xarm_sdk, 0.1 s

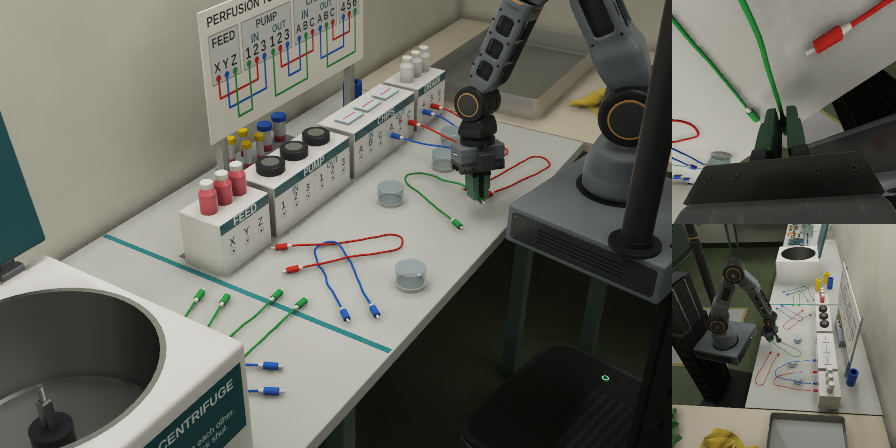R 296 127 57, -16 10 -98, -49 -87 -1, 10. Base. Camera -543 1386 903, 60 -60 -53, -72 -70 -2
arm.set_servo_cartesian([296.2, 127.2, 56.5, -179.6, 10.8, -29.4])
arm.set_gripper_position(94)
base.move(0.0, 0.0, 0.0)

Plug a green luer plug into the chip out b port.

arm.set_servo_cartesian([308.1, 111.1, 100.2, -179.8, 11.4, -48.2])
arm.set_gripper_position(4)
base.move(-0.1, 0.0, 0.0)
